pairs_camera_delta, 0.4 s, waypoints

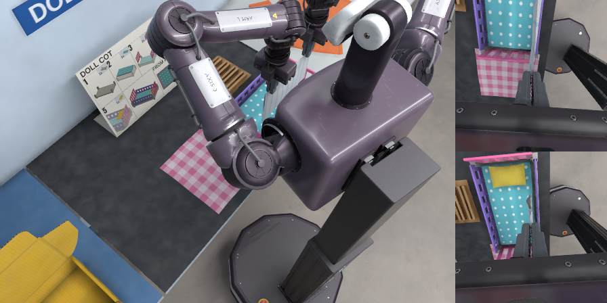R 253 -318 1196, -1 51 86, 78 53 -31, 2. L 131 -189 1117, 0 51 86, 78 54 -32, 2. Base. Camera 1203, 0 -51 -86

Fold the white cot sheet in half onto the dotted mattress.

R: position x=+1 y=-1 z=+1 rotation rx=+0.0 ry=+0.0 rz=+0.0 grip=+3 | L: position x=+1 y=-1 z=+1 rotation rx=-0.1 ry=+0.0 rz=+0.1 grip=-2 | base forward=+0 left=+0 turn_left=+0.0
